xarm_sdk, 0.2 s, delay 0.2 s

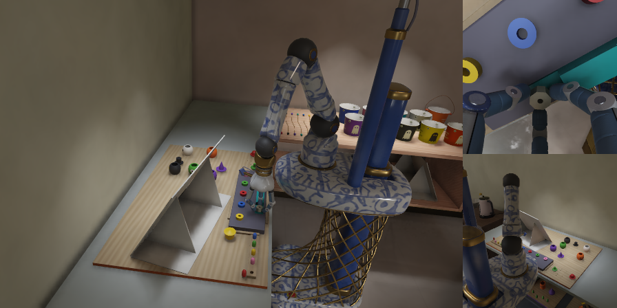R 282 243 58, -1 0 -100, -88 -48 1, 26, tips 0 -21 146, 18 11 146, -18 11 146. Base. Camera 309 1219 787, 8 -88 -47, -99 -12 6
arm.set_servo_cartesian([282.1, 242.9, 57.6, 179.6, 0.1, -61.1])
arm.set_gripper_position(155)
arm.move_thumb(0.0, -20.9, 146.4)
arm.move_index(17.9, 10.7, 146.2)
arm.move_middle(-18.4, 10.5, 146.4)
base.move(0.0, 0.0, 0.0)

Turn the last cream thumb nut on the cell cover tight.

arm.set_servo_cartesian([282.0, 242.6, 57.3, 179.7, 0.0, -60.6])
arm.set_gripper_position(30)
arm.move_thumb(0.0, -9.4, 143.0)
arm.move_index(5.7, 3.1, 141.2)
arm.move_middle(-5.6, 3.5, 140.9)
base.move(0.1, 0.0, 0.0)
